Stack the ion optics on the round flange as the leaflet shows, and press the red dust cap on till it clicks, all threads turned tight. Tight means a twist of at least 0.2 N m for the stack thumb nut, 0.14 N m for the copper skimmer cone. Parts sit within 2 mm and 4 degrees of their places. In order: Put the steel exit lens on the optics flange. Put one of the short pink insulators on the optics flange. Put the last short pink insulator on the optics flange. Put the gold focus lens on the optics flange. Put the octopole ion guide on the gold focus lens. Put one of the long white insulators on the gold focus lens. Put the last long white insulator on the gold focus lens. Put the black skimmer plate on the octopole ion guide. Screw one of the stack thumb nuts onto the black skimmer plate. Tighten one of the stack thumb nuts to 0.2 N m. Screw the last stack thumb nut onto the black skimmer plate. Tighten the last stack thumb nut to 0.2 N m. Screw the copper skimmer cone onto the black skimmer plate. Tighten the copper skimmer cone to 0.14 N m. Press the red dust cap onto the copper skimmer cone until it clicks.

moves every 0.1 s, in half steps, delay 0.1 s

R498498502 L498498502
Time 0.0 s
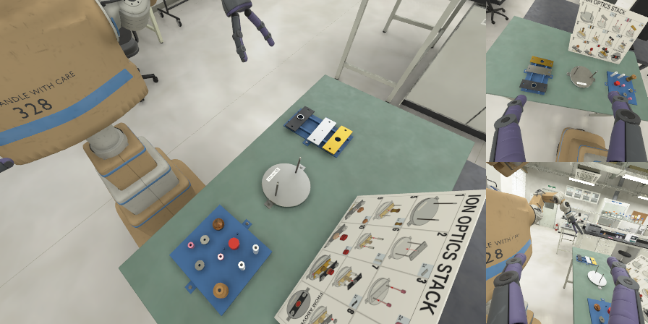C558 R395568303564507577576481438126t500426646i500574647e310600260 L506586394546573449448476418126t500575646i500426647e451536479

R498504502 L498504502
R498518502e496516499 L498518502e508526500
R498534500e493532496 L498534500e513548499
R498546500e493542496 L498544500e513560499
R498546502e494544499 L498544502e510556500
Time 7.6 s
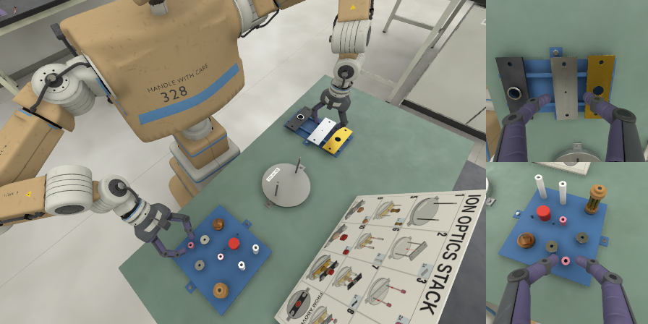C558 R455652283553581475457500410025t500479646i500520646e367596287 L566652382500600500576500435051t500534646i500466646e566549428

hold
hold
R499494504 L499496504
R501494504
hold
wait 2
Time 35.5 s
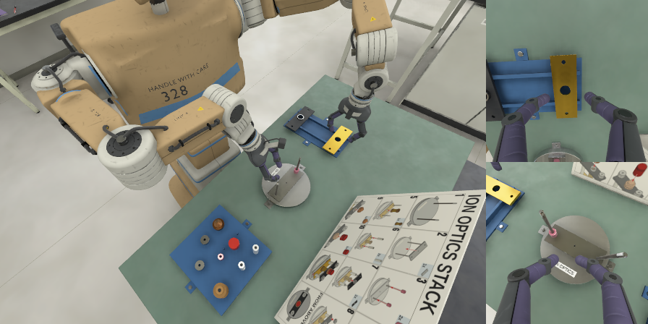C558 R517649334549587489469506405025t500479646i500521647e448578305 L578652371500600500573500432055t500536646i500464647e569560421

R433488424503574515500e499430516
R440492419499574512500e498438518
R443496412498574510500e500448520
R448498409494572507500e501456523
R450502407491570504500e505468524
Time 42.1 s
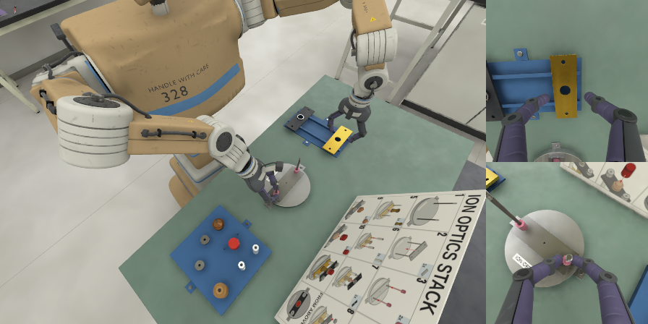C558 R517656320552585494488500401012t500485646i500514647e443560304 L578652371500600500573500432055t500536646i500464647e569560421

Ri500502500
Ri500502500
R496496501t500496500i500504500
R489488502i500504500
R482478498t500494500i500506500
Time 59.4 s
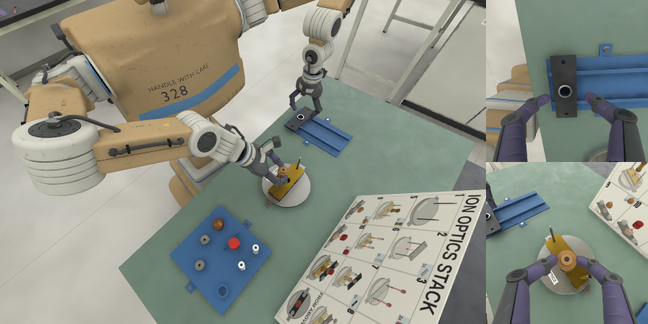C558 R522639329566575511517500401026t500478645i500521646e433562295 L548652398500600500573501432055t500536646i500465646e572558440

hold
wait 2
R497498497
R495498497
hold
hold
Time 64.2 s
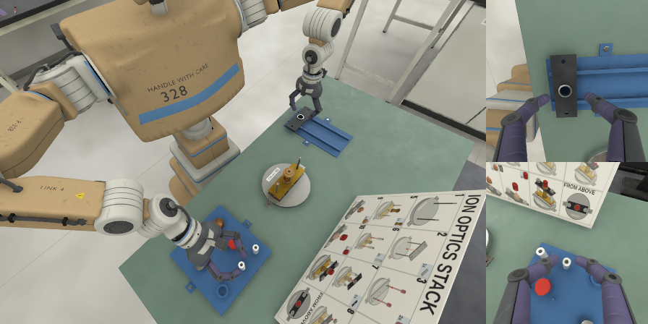C558 R491645269562574474462500408024t500479646i500520647e398566282 L548652398500600500573501432055t500536646i500465646e572558440

hold
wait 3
R501496504
hold
hold
hold
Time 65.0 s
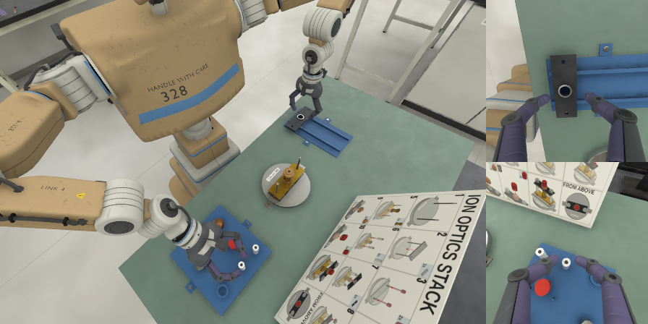C558 R491645269561575474461500408024t500479646i500520647e399566282 L548652398500600500573501432055t500536646i500465646e572558440

R498504502
R499512504
R499522504
R499526504t500505500i500495500
R500522502
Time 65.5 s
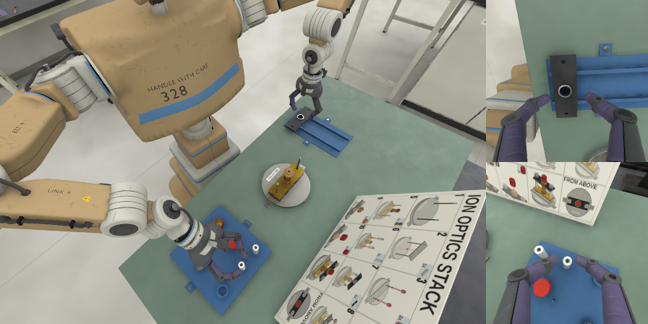C558 R491648270561575474461500408024t500479646i500520647e399568282 L548652398500600500573501432055t500536646i500465646e572558440

R500514502t500505500i500495500
Rt500505500i500495500
R498500502t500505500i500495500
Rt500502499i500496498
Rt500506497i500489495
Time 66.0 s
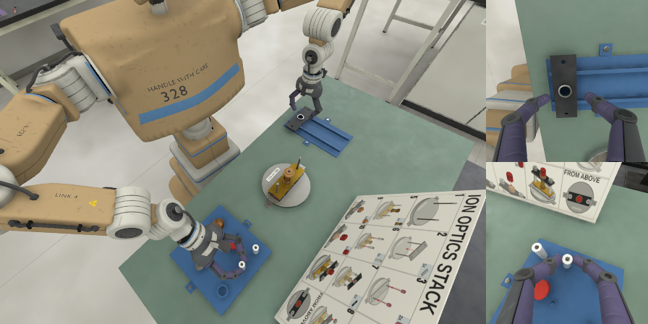C558 R492651270562575474461500408012t500486647i500515648e400570281 L548652398500600500573501432055t500536646i500465646e572558440

Rt500511495i500482492
Rt500513494i500481491
R498492502
R498480502
R501466515500496500500
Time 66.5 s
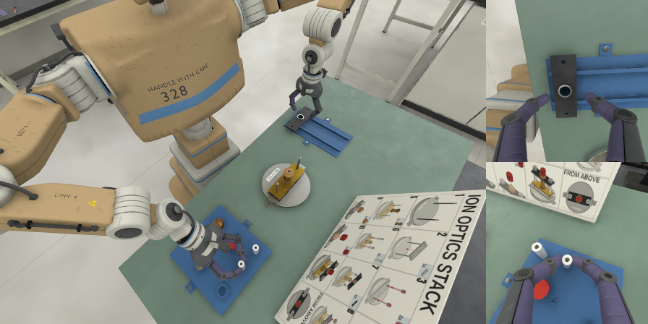C558 R491651270561575474461500408010t500487645i500513646e400570281 L548652398500600500573501432055t500536646i500465646e572558440

R505456536500490500500i500481492
R510452559500482502500
R518452576502476502500
R529454582502474502500e532460515
R538452582502474502500e541462517
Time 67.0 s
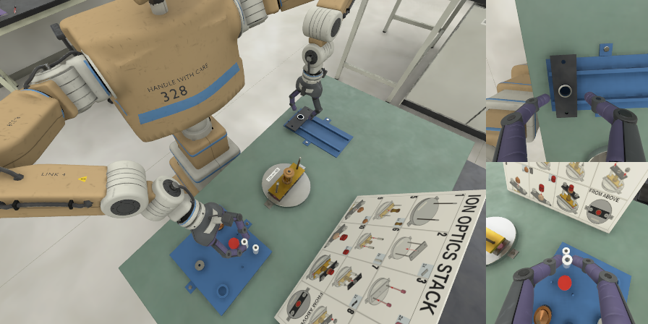C558 R495640283564575484475500403010t500487645i500513646e400563283 L548652398500600500573501432055t500536646i500465646e572558440

R543452577500474502500e543468518
R549452576500472502500
R551458575502472500500
R554460573502474498500
R555464575500474498500
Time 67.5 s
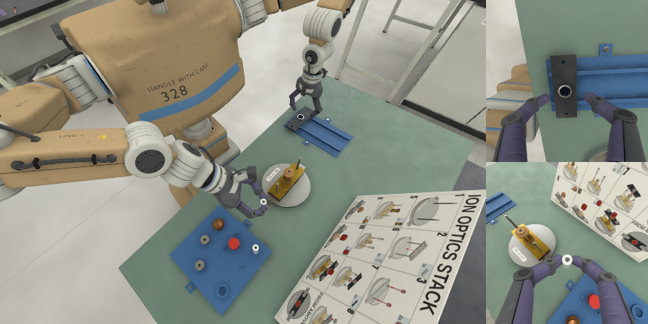C558 R508628304565576500499500400010t500487645i500513646e412554288 L548652398500600500573501432055t500536646i500465646e572558440

R555470577500474498500
R552478581500474498500
R549486584501474496500
R541496583501480496500e553502530
R534502579501486496500
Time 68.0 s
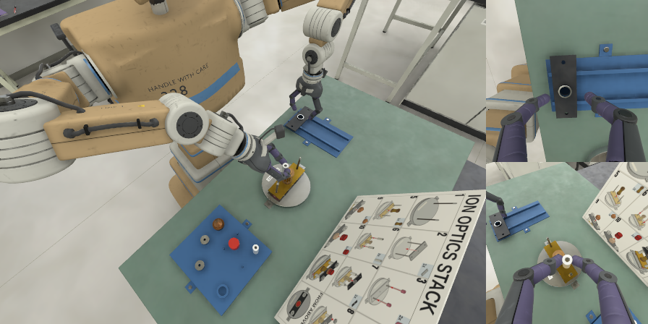C558 R522623326564575515523500403010t500487645i500513646e427552295 L548652398500600500573501432055t500536646i500465646e572558440

R523504562
R513504544500498498500
R506502522500498498500
hold
R496498501
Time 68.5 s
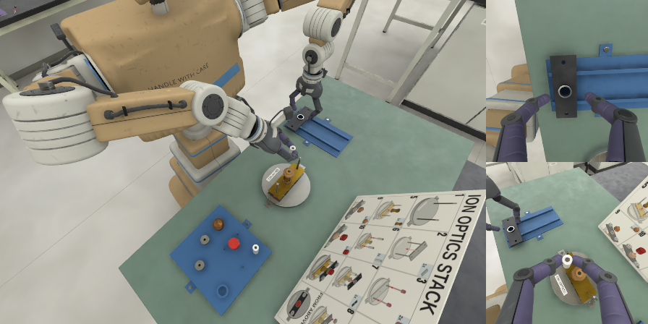C558 R528625338564574518528500404010t500487645i500513646e436553301 L548652398500600500573501432055t500536646i500465646e572558440

hold
hold
R498496502
R500496502
R507498504
R517500506500500502500
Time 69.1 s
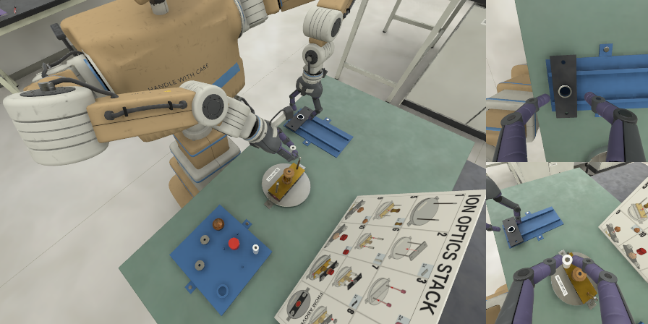C558 R528625338564574518528500404010t500487645i500513646e436553301 L548652398500600500573501432055t500536646i500465646e572558440

R529500506
R533500507498500502500
R523504505
R510508502
R502512500
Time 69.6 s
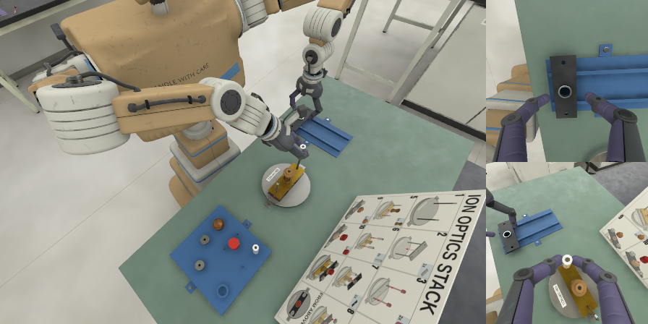C558 R535626340563576518528499404010t500487645i500513646e442554306 L548652398500600500573501432055t500536646i500465646e572558440

R498516500
R496530501
R496544501
R498552502
R498554500t500509497i500485494
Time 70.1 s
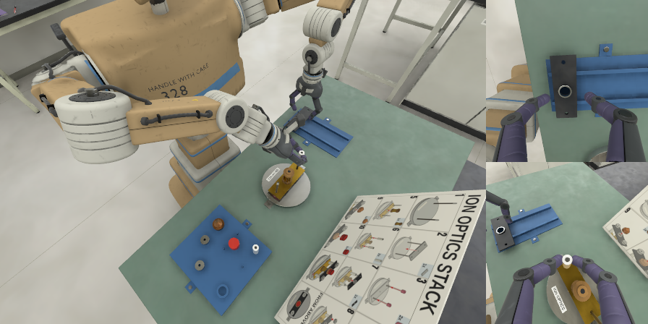C558 R535635340563575518528499404010t500487645i500513646e444559306 L548652398500600500573501432055t500536646i500465646e572558440

R498544502t500503499i500495498
R496528501t500499500i500501500
R496510501t500497500i500503500
Rt500497500i500503500
hold
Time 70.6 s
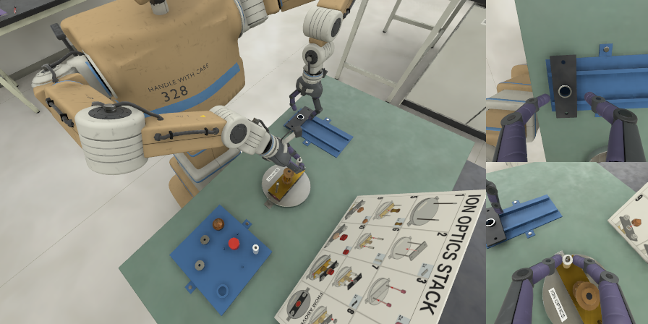C558 R535643340563575518528499404015t500484646i500516647e446566305 L548652398500600500573501432055t500536646i500465646e572558440

hold
Rt500499500i500501500
Rt500499500
R496498499t500499500i500501500
Rt500499500
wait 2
R496484499t500497500i500503500
R494470499500502500500i500502500
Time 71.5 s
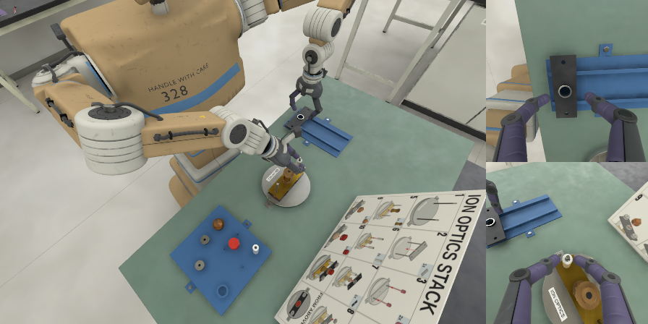C558 R535643340563575518528499404020t500481646i500518647e446566305 L548652398500600500573501432055t500536646i500465646e572558440

R482452490500510502500t500498500
R466442478500520502500
R460450457500528502500
R461472434500534502500
R463492416500534500500 L498498500
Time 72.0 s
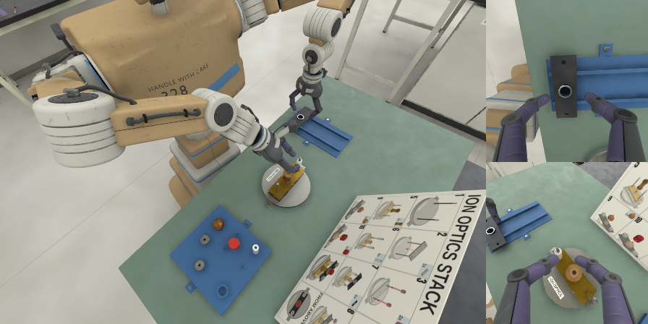C558 R529632332564576507512499401025t500479646i500520647e440557303 L548652398500600500573501432055t500536646i500465646e572558440

R463506406500532500500
R460518403500528500500
R459524407498524498500e460516467
R454526408498522498500e458516468
R448526409500520498500
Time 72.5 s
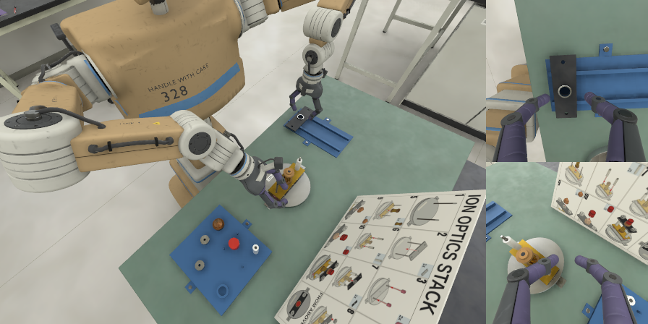C558 R519636307565575490485500401025t500479646i500520647e430558294 L548652398500600500573501432055t500536646i500465646e572558440

R445524412500518498500
R442524418498514498500
R441522424498510498500
R445518435500506500500
R458512450500504500500
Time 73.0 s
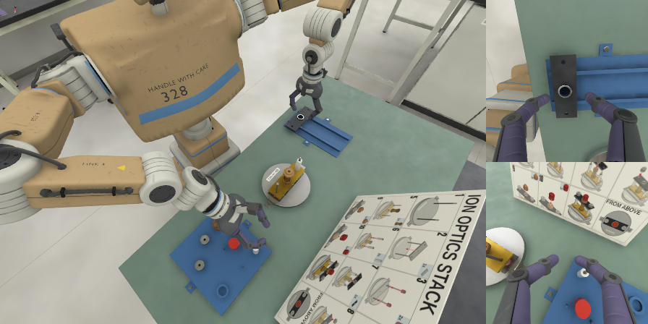C558 R505643285564574482473500404025t500479646i500520647e414563286 L548652398500600500573501432055t500536646i500465646e572558440

R474506470
R486502487
hold
hold
hold
hold
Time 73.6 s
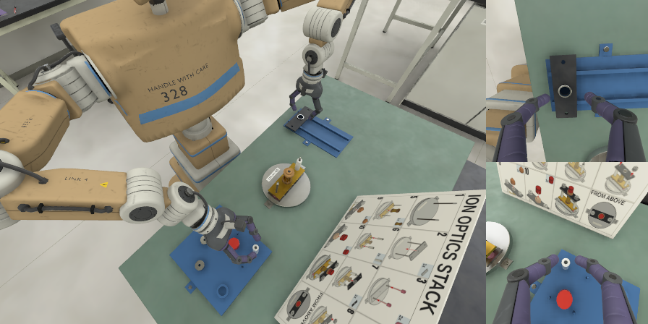C558 R500645279564574481472500404025t500479646i500520647e407565283 L548652398500600500573501432055t500536646i500465646e572558440

hold
hold
R500496502
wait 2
R498498502
hold
R498506502
R497514503
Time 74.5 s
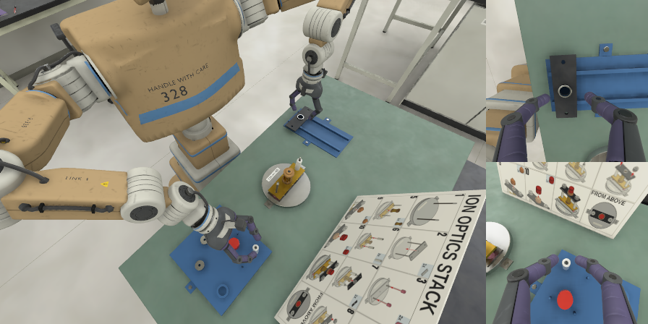C558 R500645279564574481472500404025t500479646i500520647e407565283 L548652398500600500573501432055t500536646i500465646e572558440

R497522503
R498526502t500505500i500495500
R498522502
R498514502t500505500i500495500
R498506502t500505500i500495500
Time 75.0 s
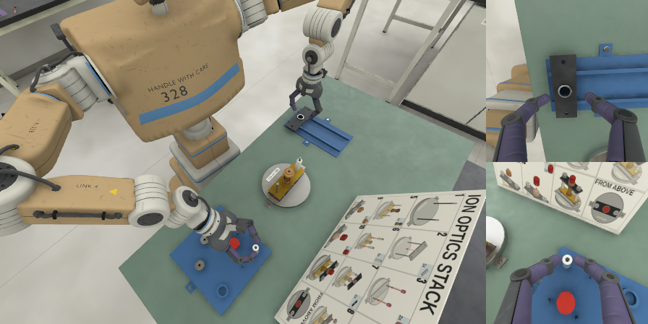C558 R500651280564574481472500404017t500483646i500516647e408569283 L548652398500600500573501432055t500536646i500465646e572558440

Rt500504500i500495500
Rt500501500i500498499
Rt500505498i500491496
R498496502t500510496i500484493
R498488502t500513494i500481491
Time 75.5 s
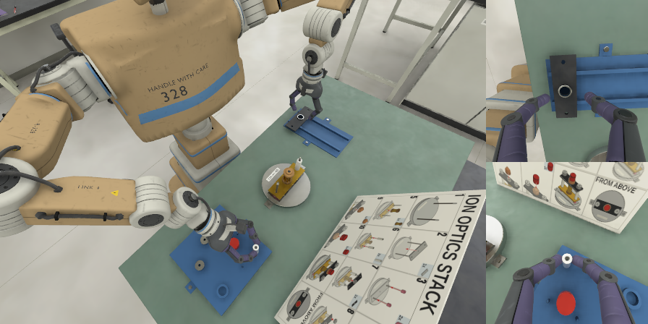C558 R500652280564574481472500404012t500486646i500514646e408570283 L548652398500600500573501432055t500536646i500465646e572558440

R499474504e501478504
R502462519500498500500i500481492
R506452538500494500500t500512495
R511450562500492500500
R516452579500490500500
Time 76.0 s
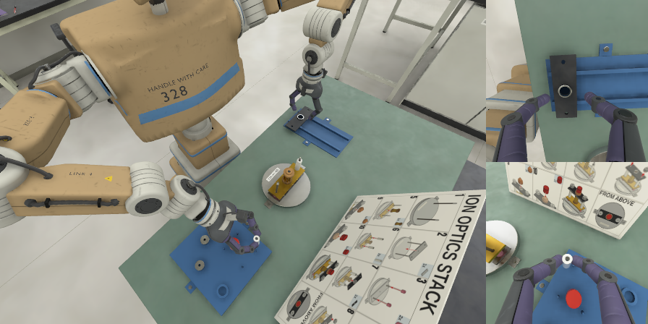C558 R501643285565574483474500403010t500487645i500513646e408564284 L548652398500600500573501432055t500536646i500465646e572558440

R516454585500490502500
R517454583500488502500
R516454585500488500500
R516454585500488500500
R514458579500490500500
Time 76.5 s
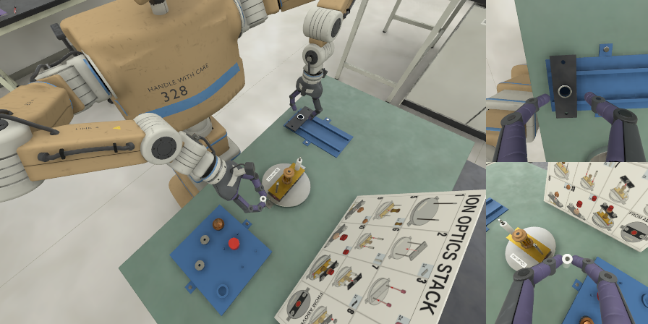C558 R506632308566574489484500401010t500487645i500513646e417555289 L548652398500600500573501432055t500536646i500465646e572558440

R512462568500492500500
R508472549e523474525
R504484528e517484518
R499492514e509494508
hold
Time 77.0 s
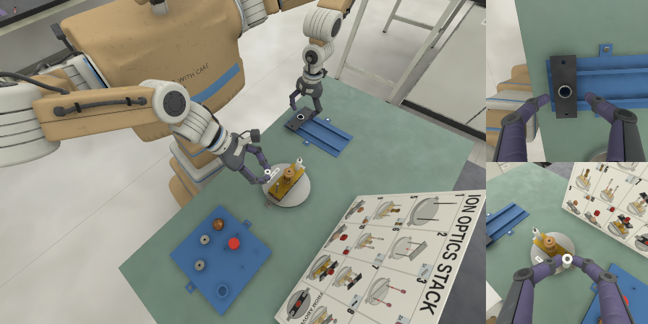C558 R509625321566574492488499401010t500487645i500513646e424547297 L548652398500600500573501432055t500536646i500465646e572558440

hold
R498496500
R500496500
R508498500
R518500500
R527500498
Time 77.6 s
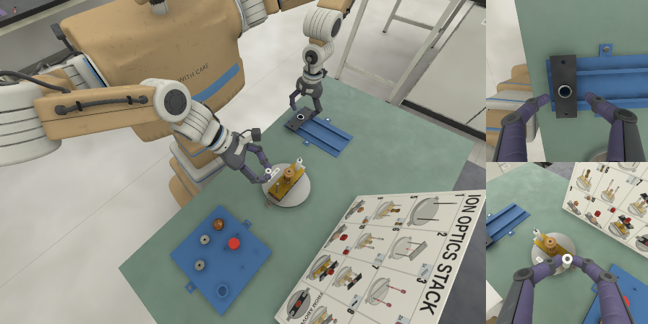C558 R510625321566575492489500401010t500487645i500513646e425547297 L548652398500600500573501432055t500536646i500465646e572558440

R531500497498500498500
R523504497
R511508498
R502512500
R498516502
